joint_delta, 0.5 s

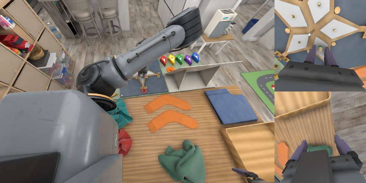R joints 41 -13 9 79 -36 -115 34, 628 -159 147, 14 2 -99, -2 -100 -2, 94. L joints 110 18 124 117 46 1 24, 239 554 47, 0 0 -100, 90 -44 0, 30. Torso joints 473. Base. Head 86 63. Camera 164 63 706, 3 45 -89, 100 -7 0

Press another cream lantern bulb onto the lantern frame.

R499499500501500499500500 L523531445530523509431500 B500500500
